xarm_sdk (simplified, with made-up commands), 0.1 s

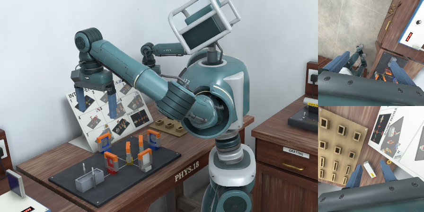R 360 -609 1028, 0 0 -100, 100 -2 0, 48. L 360 378 1329, 0 1 -100, 89 -46 0, 110. Base. Camera 6 1537 1824, 14 -91 -38, -99 -12 -7
right.set_servo_cartesian([360.0, -609.3, 1027.6, 179.9, 0.0, 89.1])
right.set_gripper_position(369)
left.set_servo_cartesian([360.1, 378.1, 1329.1, -180.0, -0.6, 62.4])
left.set_gripper_position(850)
base.move(0.0, 0.0, 0.0)

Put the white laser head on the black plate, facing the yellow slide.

right.set_servo_cartesian([339.8, -660.9, 1015.5, 180.0, 0.3, 94.0])
left.set_servo_cartesian([360.2, 378.0, 1329.0, -179.9, -0.6, 62.4])
base.move(-0.2, 0.1, 0.0)
